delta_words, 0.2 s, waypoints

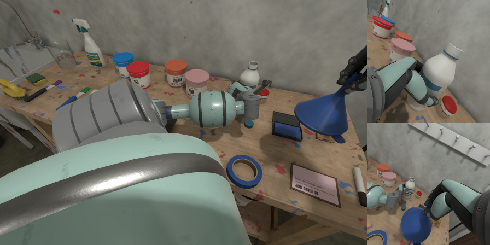R 330 198 288, -11 97 22, 25 -19 95, 9, tips 15 35 124, 21 57 125, 4 60 125, -12 53 122. L 264 430 596, 64 45 62, 69 0 -72, 66, tips 14 -7 125, 21 -86 126, 4 -88 126, -13 -88 122. Camera 543, -1 73 68, 100 1 0

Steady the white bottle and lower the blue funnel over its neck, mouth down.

R up 1 tipaway 0 close 9t501510497i499495498m501494498r500500500 L right 3 down 2 near 100 cw 17 close 14t503479499i500511500m500508499r500503500
